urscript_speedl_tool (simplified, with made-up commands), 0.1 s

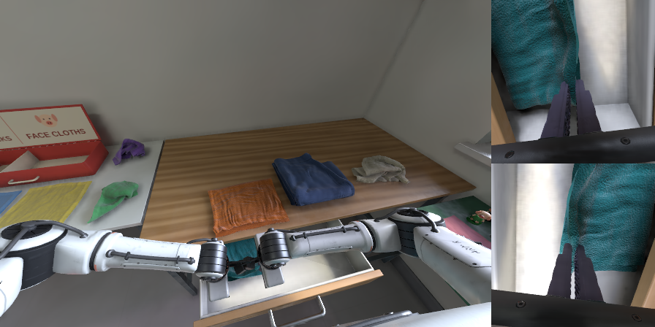R 58 649 186, -3 99 15, -21 -15 97, 6. L -80 644 155, -3 99 12, 21 13 -97, 9. Base. Head -12 42. Camera 1369, 0 67 74, 100 0 0

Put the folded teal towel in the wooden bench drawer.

right: speedl(in_tool([0.002, 0.000, -0.014, 0.05, 0.01, 0.00]), a=5)
right: rq_move(247)
left: speedl(in_tool([0.000, 0.000, 0.000, 0.00, 0.00, 0.00]), a=5)
left: rq_move(246)
set_base([0.000, 0.000, 0.00])
set_head([0.00, 0.00])
